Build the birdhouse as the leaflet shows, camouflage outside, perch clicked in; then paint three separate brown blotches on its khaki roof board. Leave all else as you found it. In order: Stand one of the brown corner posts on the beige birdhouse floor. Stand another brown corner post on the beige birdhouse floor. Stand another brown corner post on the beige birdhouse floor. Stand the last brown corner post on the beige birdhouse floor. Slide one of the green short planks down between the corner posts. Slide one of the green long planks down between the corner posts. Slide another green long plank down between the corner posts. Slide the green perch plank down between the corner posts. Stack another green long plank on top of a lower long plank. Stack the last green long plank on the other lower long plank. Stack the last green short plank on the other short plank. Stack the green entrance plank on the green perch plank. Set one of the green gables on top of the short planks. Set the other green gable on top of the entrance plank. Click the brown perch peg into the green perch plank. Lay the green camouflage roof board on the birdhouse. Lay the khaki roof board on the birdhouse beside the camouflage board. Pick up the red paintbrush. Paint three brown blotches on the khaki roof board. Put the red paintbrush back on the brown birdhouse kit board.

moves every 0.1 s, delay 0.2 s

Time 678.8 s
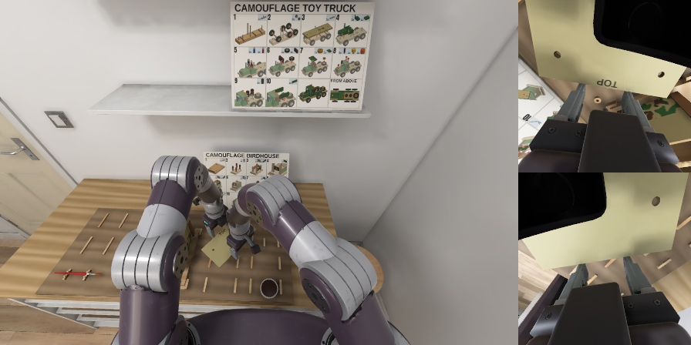C543 R484696342499600500563501578065e507579310 L457694362497600503437500422065e456575323

R463476506509485518500 L471462485505484512500
R461479507509485519500 L470466485505484513500
R459482508508484520500 L470470485505483514500
R457485507507483521500 L470473484504482514500
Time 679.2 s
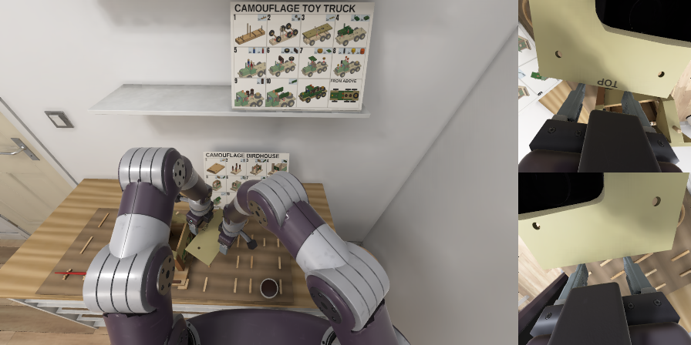C543 R472686344481598508545502589065e508573306 L442677357481598510454500411066e453562312

R455486506507484523500 L471476484503482515500
R455486506506484523500 L473478485503483515500
R459486505504486520500 L477481487502485513500
R465486504503489518500 L482485489501487511500
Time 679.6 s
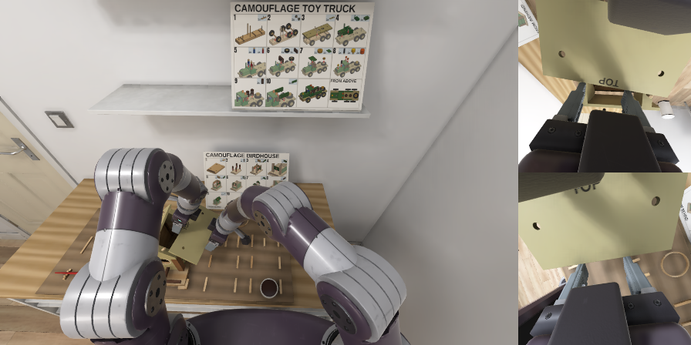C543 R455682346451587508520502598065e511579304 L426663351455589509479499402065e453556304

R475487503503493514500 L489491492501491508500
R484489502502496509500e498506504 L496496494500495504500e501502501
L501500496500497501500e500503502
L503502497e500502502
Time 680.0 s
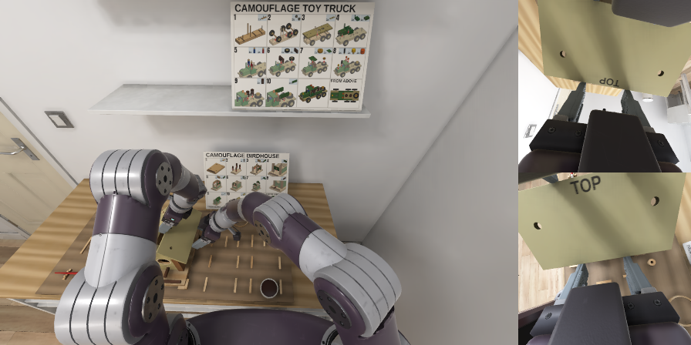C543 R442680347433574501503501600065e511589305 L416656347439579502496500400064e453556302

Le500502502
hold
hold
R495492502 L503503498
R493493502 L502504499
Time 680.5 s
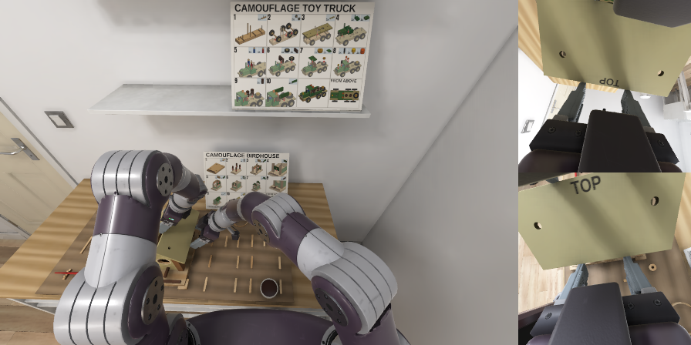C543 R441680347431573500501501600065e510589306 L416655347437578501498500400064e453556302

R492494503501500504500 L500505500
R490495504 L499505500500500499500
R489496504501501504500 L498506501501500500500
R489496504501501504500 L498506501
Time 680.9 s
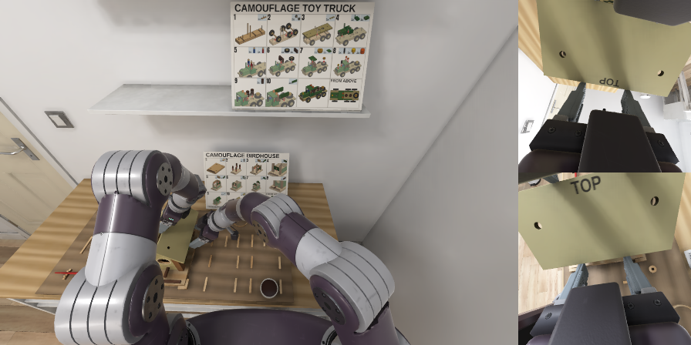C543 R439680348431572500501500600065e509590307 L414656347437578501498500400064e453557303

R490495504 L499505500500500499500
R491494503501500504500 L500504500500500499500
R493493502
L503504498
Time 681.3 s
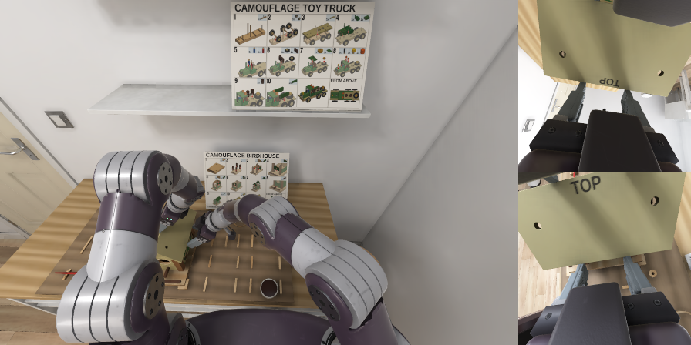C543 R436682349430571501502500600065e508593307 L412657348435576502498500400064e452558304

R495492501
hold
hold
hold
hold
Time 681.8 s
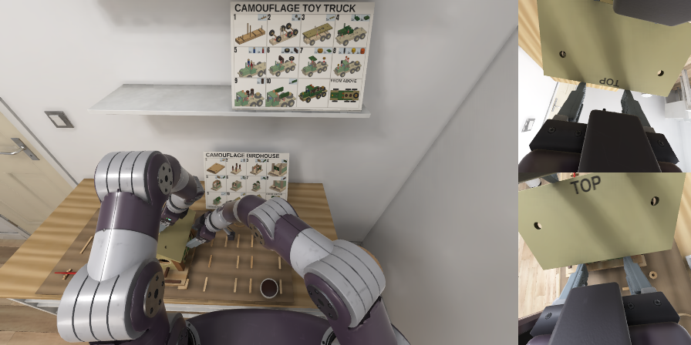C543 R436682349429570501501500600065e508594308 L412657349435576502498501400064e452558305

hold
R495492501 L503504498
R494493501501501503500 L502505498
R493494501 L501505498
R493494501 L501506498
R493495501 L501507498
R493496501 L501508498
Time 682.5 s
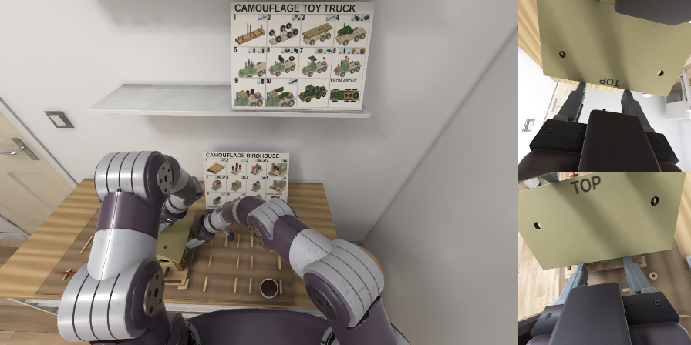C543 R435683349429570502502499600065e507594308 L411658349435576502498501400064e451559305

R492495501 L501507498
R493494501 L501506498
R494493501
hold
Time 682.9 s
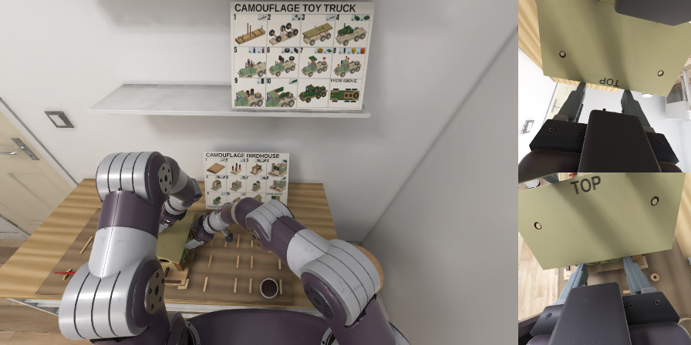C543 R434685349429570502502500600065e506596308 L409660349435576502498500400064e451560306

hold
R495492501 L503504497
R494493500 L502505497
R493495500 L501506497
R493496501 L500506497
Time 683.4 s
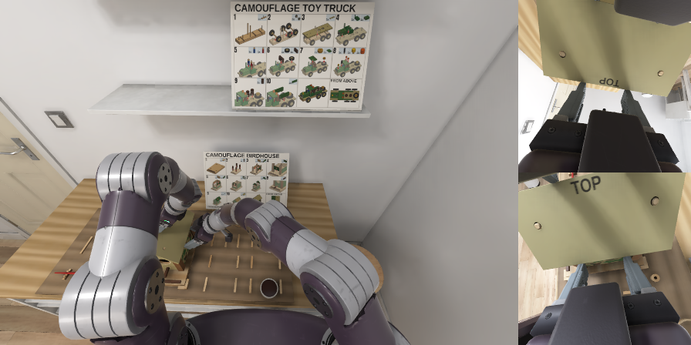C543 R433685349429570502502500600065e506597308 L409660349435576502498500400064e450560306

R496497501 L498504498
R500498501 L497499498
R508498500 L500492497
R517497498499501501500 L502484498501499499500
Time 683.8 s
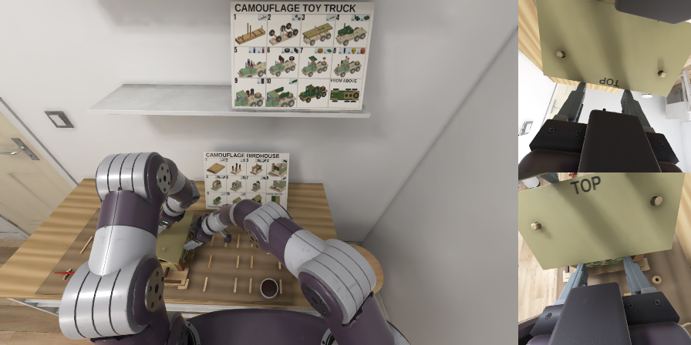C543 R432686349429570502502499600065e505598308 L408661349436576502498501400064e449561307

R528494495497503499500 L506482497505495498500
R537491493495505498500 L508483495508490496500
R547491489492508496500 L507489492513482492500
R554493485488511494500 L504496490517475489500
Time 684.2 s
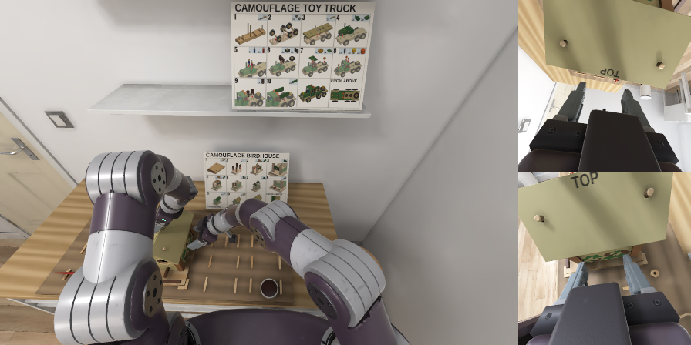C543 R437685349428569502503500600064e510595307 L408657348437577502499502400064e450557303

R558495482485514493500 L502500489519469488500
R560496480485515492500 L501501488519466487500
R561496480485515492500 L502502488518465486500
R562497480485516492500e525474497 L502502488517464486500e495498494
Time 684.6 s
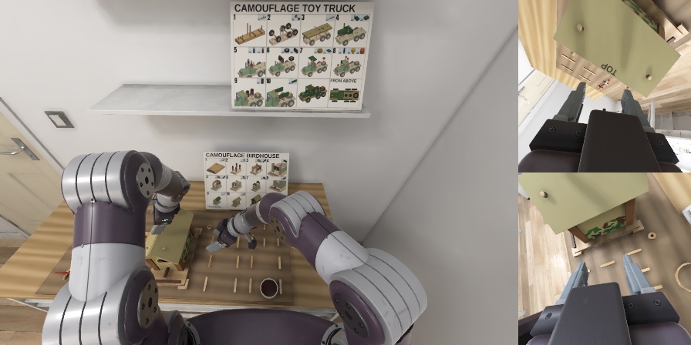C543 R457682344432574503518513597064e520584304 L410654345446584502530521407064e448553298

R563497481486517492500 L501502489515463487500e491498490
R562497482487517492500 L501502488513462487500
R562497481487518492500 L502502488511461487500
R563497481487518492500 L502501489510461487500
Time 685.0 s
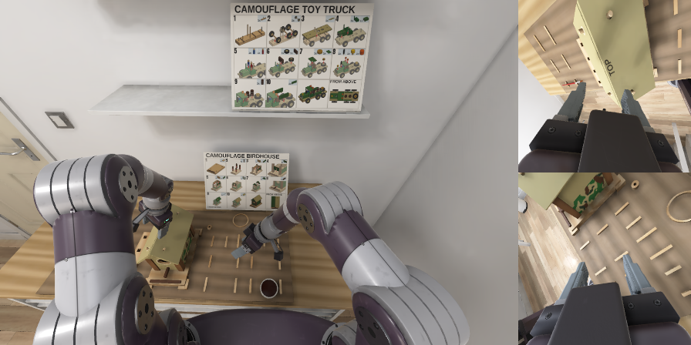C543 R487681335442581502546531583064e532573301 L410656340466594501582531451064e444552293

R563497480488518491500 L501501488508461487500
R562497480488519491500 L501502488506461487466
R562497480489520492500 L501502488504461487500
R562497481489520492500 L501501488502461487500
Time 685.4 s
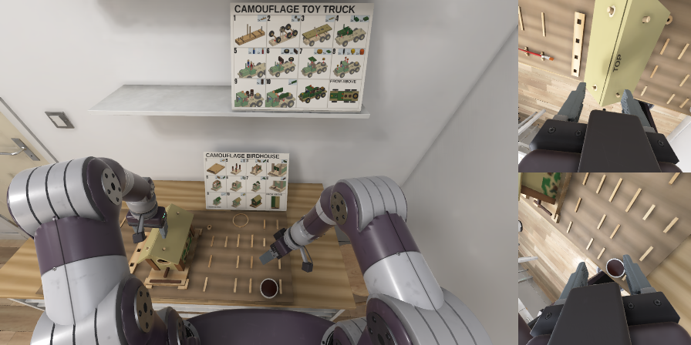C543 R513679327451587502569538561064e544565298 L410657335484599501598516511064e440551290

R562497481489519491500 L501501487500460487500
R563497481490519491500 L501501487498460487500
R563497481491520491500 L501501488496461487500
R563497481492521491500 L501501489494461488500
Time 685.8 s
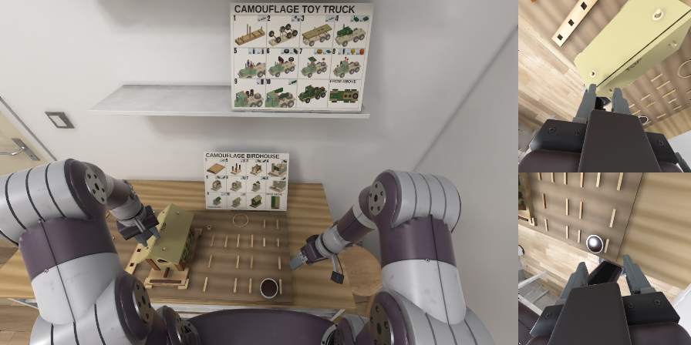C543 R539677319460592501587537532064e556559295 L411658331503600500576497565030e435551289

R563497481492521491500 L501501489493464489500
R563497481492521491466 L501501490493469490500
R564497481493521491500 L501500492494477492500
R564497481494521491500 L501500495496485495500
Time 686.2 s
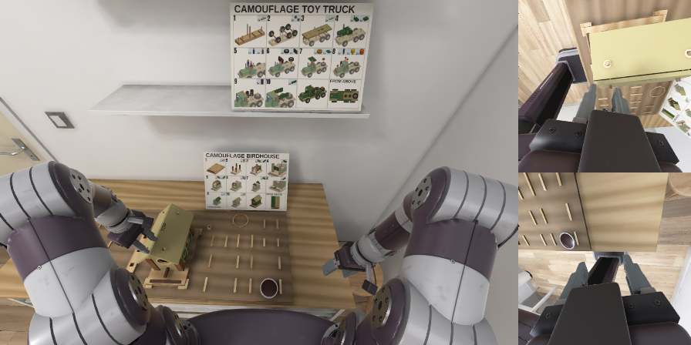C543 R565675312470595501595530500064e569555290 L411659326522598500526495596030e429553288

R564496481494521491500 L500499497498493498500
R564495482495521490500 L500499498499498499500
R564495482496522490500
R563495482496522491500
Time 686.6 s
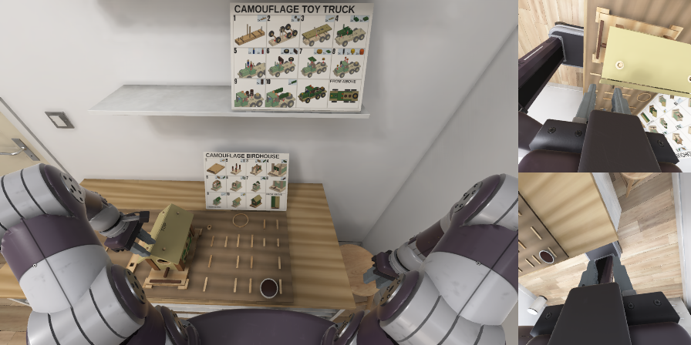C543 R592674304481598501593518468030e580554285 L411659324530595500501500600030e426554288

R560495482497521492500
R556495483498520492500
R546496486499516493500
R533497490499511494500
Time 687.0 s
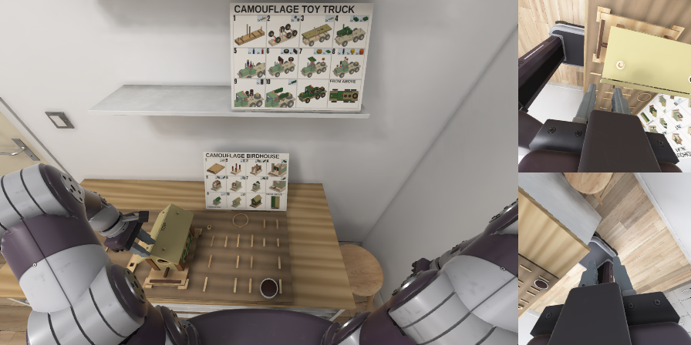C543 R618672297492600501579507439030e589556279 L411659324530595499501500600030e426554289

R519498494499506496500
R508499497499503498500
R502499499
hold
